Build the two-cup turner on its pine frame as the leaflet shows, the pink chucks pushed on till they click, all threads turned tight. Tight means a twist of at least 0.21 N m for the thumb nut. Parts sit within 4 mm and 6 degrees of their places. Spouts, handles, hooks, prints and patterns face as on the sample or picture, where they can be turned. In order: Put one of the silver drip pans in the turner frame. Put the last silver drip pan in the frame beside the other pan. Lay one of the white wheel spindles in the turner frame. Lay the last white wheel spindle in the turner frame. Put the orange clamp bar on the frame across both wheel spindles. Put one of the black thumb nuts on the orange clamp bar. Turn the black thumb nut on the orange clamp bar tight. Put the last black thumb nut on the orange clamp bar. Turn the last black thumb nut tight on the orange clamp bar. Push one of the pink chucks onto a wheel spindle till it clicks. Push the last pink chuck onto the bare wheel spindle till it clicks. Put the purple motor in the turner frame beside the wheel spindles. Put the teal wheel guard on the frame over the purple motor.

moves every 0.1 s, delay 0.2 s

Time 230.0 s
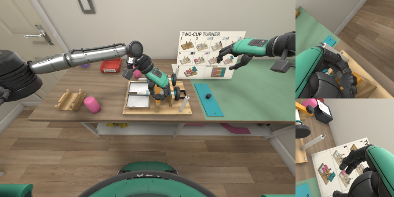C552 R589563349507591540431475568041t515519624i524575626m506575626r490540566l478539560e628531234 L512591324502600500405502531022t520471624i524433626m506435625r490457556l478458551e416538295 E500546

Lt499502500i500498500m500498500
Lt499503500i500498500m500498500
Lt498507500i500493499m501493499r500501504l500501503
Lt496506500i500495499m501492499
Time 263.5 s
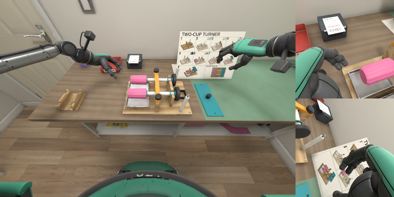C552 R589563349507591541431475568041t515519624i524575626m506575626r490540566l478539560e628531234 L457583361556582487494488401070t515496624i523411625m507411625r490460566l479461559e385534270 E500546

L488492526505504518500
L488494526505504518500
L489495526506505518500
L489497526506505518500
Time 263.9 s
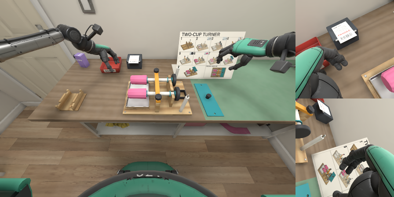C552 R589564349507591540431475568041t515519624i524575626m506575626r490540566l478539560e628531235 L452580372533594490489493401070t515496624i523411625m507411625r490460566l479461559e391530278 E500546

L488499526505505518500e521491517
L488502526505504518500e521491515
L489506525506505518500
L490509523506505517500
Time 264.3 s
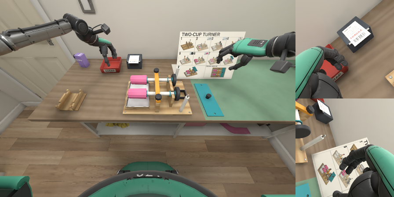C552 R589563349507591540431475568041t515519624i524575626m506575626r490540566l478539560e628531235 L446579383507600496483497402070t515496624i523411625m507411625r490460566l479461559e399527285 E500546

L493511517504504514500
L496510510503502510500
L498506504502501505500
L499502501
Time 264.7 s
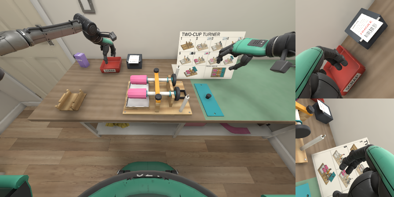C552 R589563349507591540431475568041t515519624i524575626m506575626r490540566l478539560e628531234 L441582392484599502477499403070t515496624i523411625m507411625r490460566l479461559e407526291 E500546

hold
hold
hold
B503505500
B508513500
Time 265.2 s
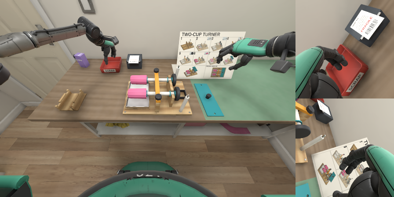C552 R589563349507591540431475568041t515519624i524575626m506575626r490540566l478539560e628531235 L440584393480598504476499403070t515496624i523411625m507411625r490460566l479461559e408527291 E500546

B514524500
B519533500
B524542500
B528549499
